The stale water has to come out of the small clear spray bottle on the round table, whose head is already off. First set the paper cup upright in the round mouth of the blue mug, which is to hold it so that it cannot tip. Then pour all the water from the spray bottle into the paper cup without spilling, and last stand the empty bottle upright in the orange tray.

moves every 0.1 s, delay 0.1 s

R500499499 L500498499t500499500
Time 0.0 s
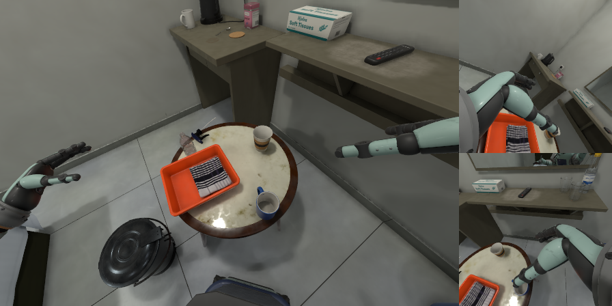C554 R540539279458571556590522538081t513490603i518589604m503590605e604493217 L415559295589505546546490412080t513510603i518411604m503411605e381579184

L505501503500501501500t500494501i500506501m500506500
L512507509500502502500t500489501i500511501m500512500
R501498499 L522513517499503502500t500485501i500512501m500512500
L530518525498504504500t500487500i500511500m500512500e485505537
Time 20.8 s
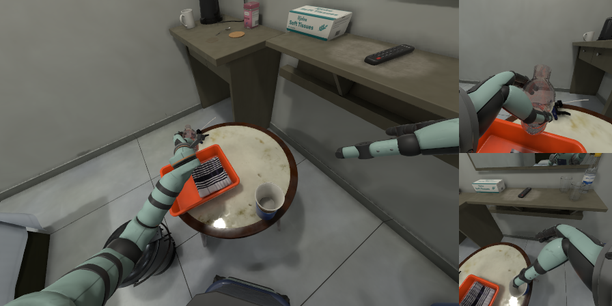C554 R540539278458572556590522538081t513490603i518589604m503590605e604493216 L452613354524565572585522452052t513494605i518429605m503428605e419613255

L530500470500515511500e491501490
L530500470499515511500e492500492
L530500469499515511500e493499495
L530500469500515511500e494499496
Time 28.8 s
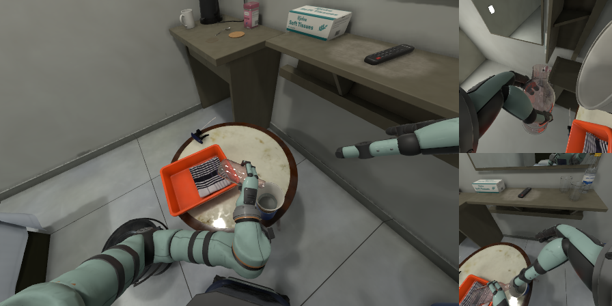C554 R540539279458571556590522538081t513490603i518589604m503590605e603493217 L499606306479563575474570433052t514494604i519430605m503428605e430615258

L461504509490496474500e464501482
L455505510490494474500e458497480
L452506511491494475500e456493478
L451506511491494474500e454489477
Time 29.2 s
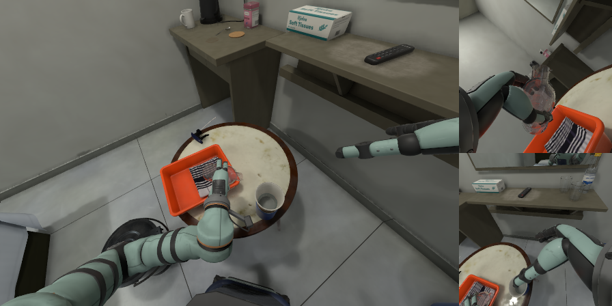C554 R540539279458571556590522538081t513490603i518589604m503590605e604493217 L484609310500577564503564423052t514494604i519430605m503428605e417615251

L451507511491493474500e454485477
L451507511491493475500e455479477
L451507511490494475500e457474476
L453507510491494475500e460472477
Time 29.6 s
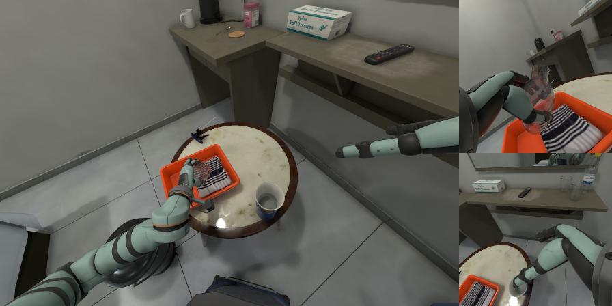C554 R540539279458571556590522538081t513490603i518589604m503590605e604493217 L460613316530581551535540415052t514493604i519430605m503428605e391604238

L455506510492494477500e466471479
L460506509492495479500e473474482
L466505507493495482500e480477485
L472504506495496485500e486482489
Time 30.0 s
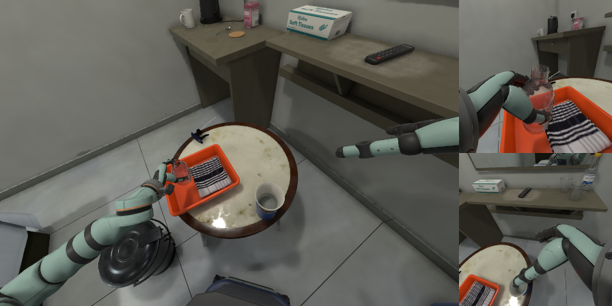C554 R540539279458572556590522538081t513490603i518589604m503590605e604493217 L443616320553573544551514415052t514493604i519430605m503428605e378591229

L477502505496496488500e490486492
L482502503497497491500
L487501502498498494500
L494500501499499497500
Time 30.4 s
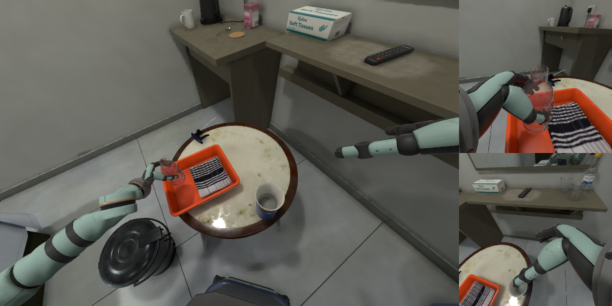C554 R540539279458572556590522538081t513490603i518589604m503590605e604493217 L435618322562566542556501417052t514493604i519430605m503428605e374586226

hold
L500498499
hold
L501499499
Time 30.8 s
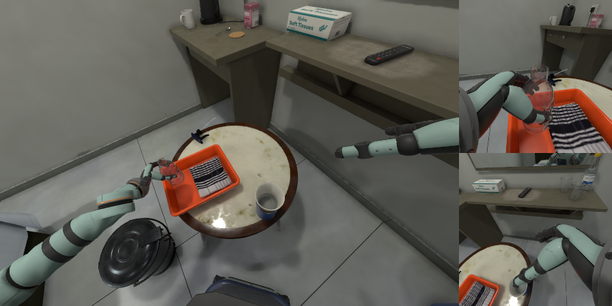C554 R540539279458572556590522538081t513490603i518589604m503590605e604493217 L434618322562566542556501417052t514493604i519430605m503428605e374586226

L501506499
L501515500499500501500
L502522500
L501527500499500502500
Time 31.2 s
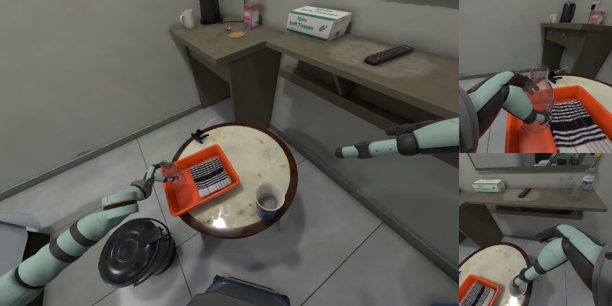C554 R540539279458572556590522538081t513490603i518589604m503590605e604493217 L435625322561567542556500417052t514493604i519430605m503428605e376590225

L500526500e508512501
L501523499e507510501
L501517499e507509500
L500511499
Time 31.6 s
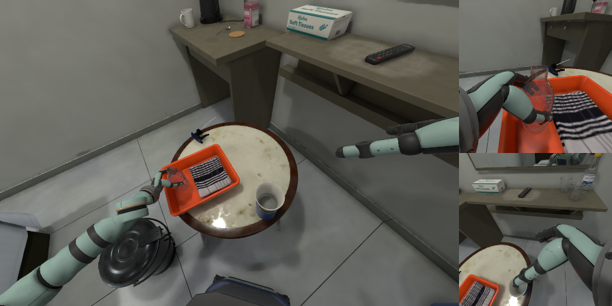C554 R540539279458572556590522538081t513490603i518589604m503590605e604493216 L435635322561568541556501417052t514493604i519430605m503428605e380594225

L500508498
L500506499
hold
hold
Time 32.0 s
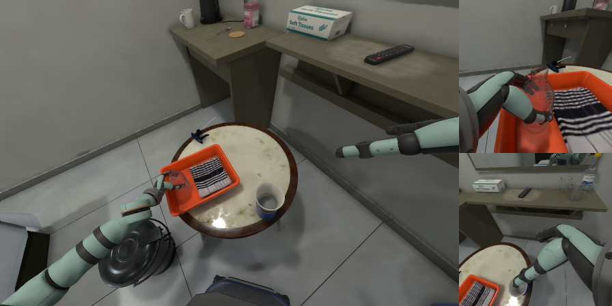C554 R540539279458572556590522538081t513490603i518589604m503590605e604493217 L435639322560568541556501417052t514493604i519430605m503428605e381596224

L500499499
hold
L500498499t501470494i498519497m501512498
Lt500490500i499506500m500504500
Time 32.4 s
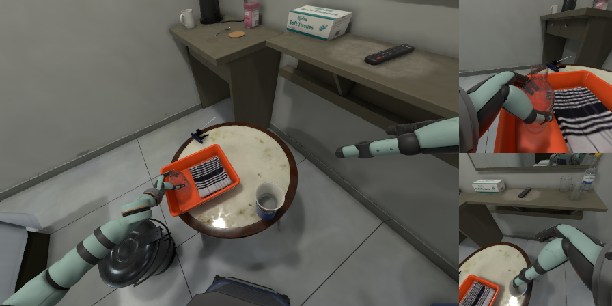C554 R540539279458572556590522538081t513490603i518589604m503590605e604493217 L435639322560568541556501417052t514493604i519430605m503428605e381596224

Lt500501500i500499500m500499500
Lt500501500
Lt500501500i501498500m500498500
Lt500501500i500498500m500497500
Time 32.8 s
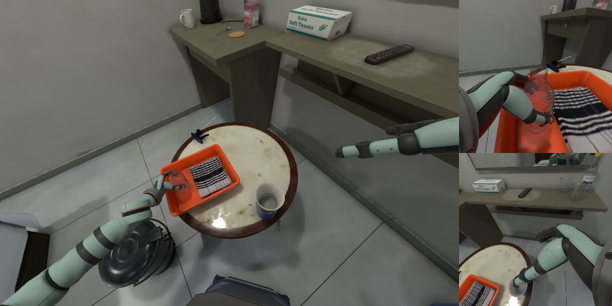C554 R540539279458572556590522538081t513490603i518589604m503590605e604493217 L435639322560568541556501417057t513497604i519428605m502426605e381596224

Lt500505500i500494500m500494500
Lt500509499i499490500m501489500
Lt500511499i499489500m501487500
Lt500507500i499492500m501492500
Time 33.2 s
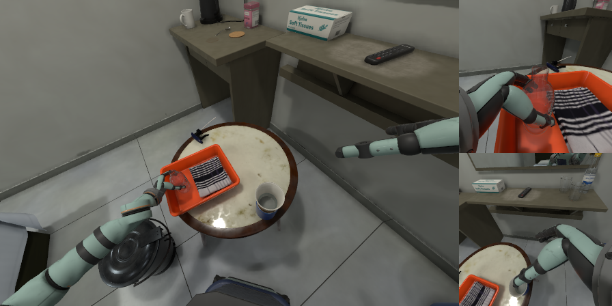C554 R540539279458572556590522538081t513490603i518589604m503590605e604493217 L435639322560568541556501417070t513502604i519421606m503419606e381596224

Lm500498500
hold
L499497499
L496492496t499499500
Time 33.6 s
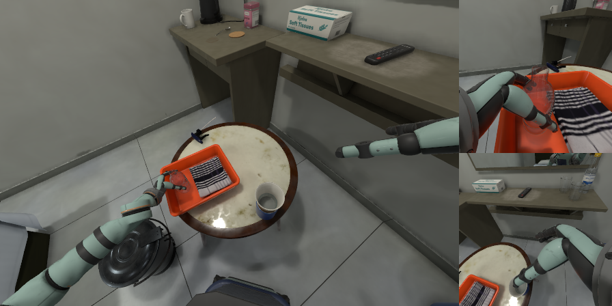C554 R540539279458572556590522538081t513490603i518589604m503590605e604493217 L435639322560568541556501417080t513508604i518415605m503414606e381596224

L491486493
L485479489
L480472486
L480465486
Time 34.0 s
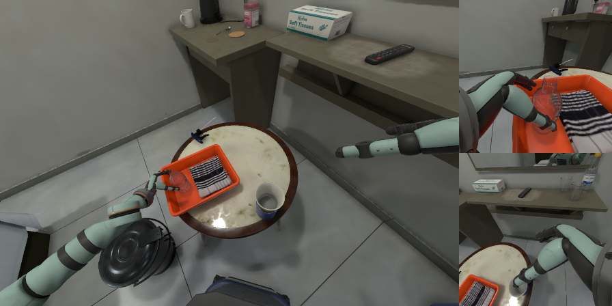C554 R540539279458572556590522538081t513490603i518589604m503590605e604493217 L428630318560568541556501417080t512507604i518415605m503414606e375587219

L483461487e480461493
L487459490
L491460493
L493465494
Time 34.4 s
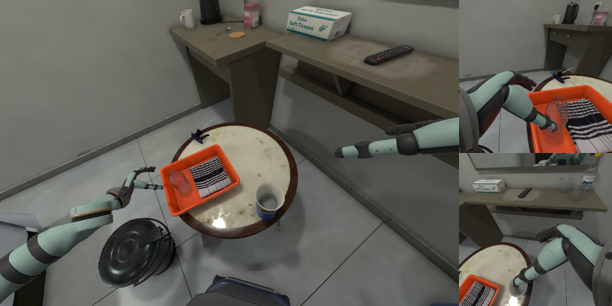C554 R540539279458572556590522538081t513490603i518589604m503590605e604493217 L422613314560568541556501417080t512507604i518415605m503414606e367570216

L495471495
L496478497
L498485498
L500492498
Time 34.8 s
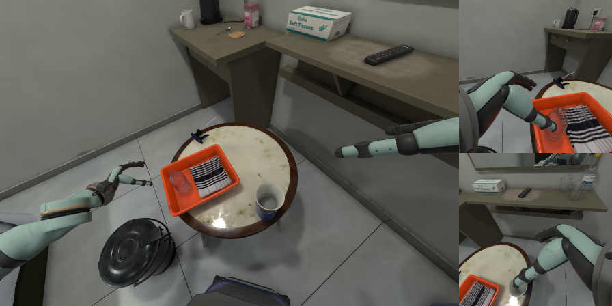C554 R540539279458572556590522538081t513490603i518589604m503590605e604493217 L420604312560568541556501417080t512507604i518415605m503414606e365562215

L500496499
hold
hold
hold
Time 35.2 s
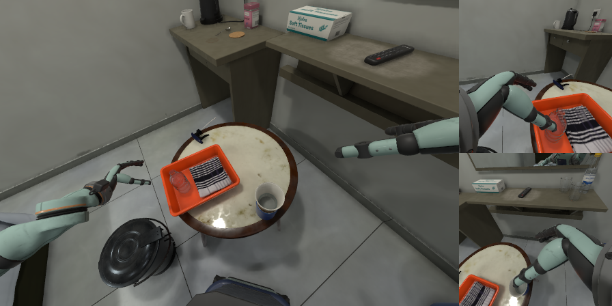C554 R540539279458572556590522538081t513490603i518589604m503590605e604493217 L420603312560568541556501417080t512507604i518415605m503414606e365562215

hold
hold
hold
hold
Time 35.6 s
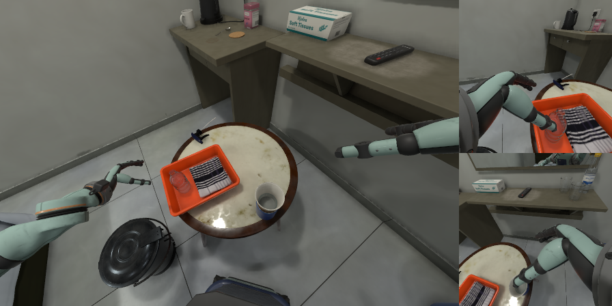C554 R540539279458572556590522538081t513490603i518589604m503590605e604493217 L420603312560568541556501417080t512507604i518415605m503414606e365562215

hold
hold
hold
hold
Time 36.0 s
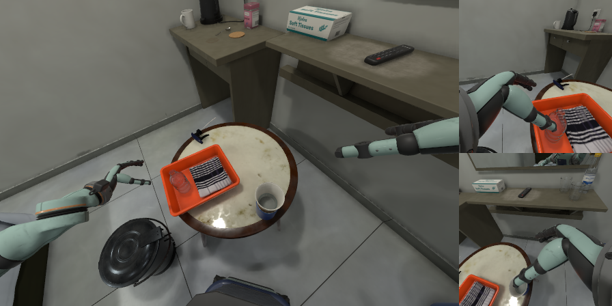C554 R540539279458572556590522538081t513490603i518589604m503590605e604493217 L420603312560568541556501417080t512507604i518415605m503414606e365562215

hold
hold
hold
hold
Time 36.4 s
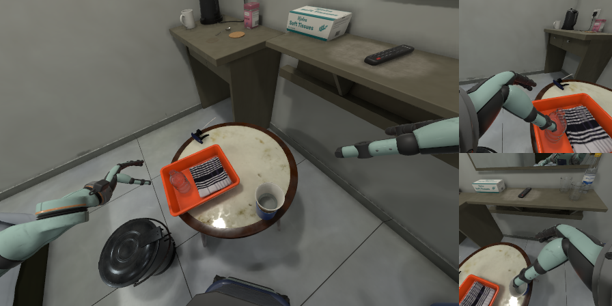C554 R540539279458572556590522538081t513490603i518589604m503590605e604493217 L420603312560568541556501417080t512507604i518415605m503414606e365562215

done
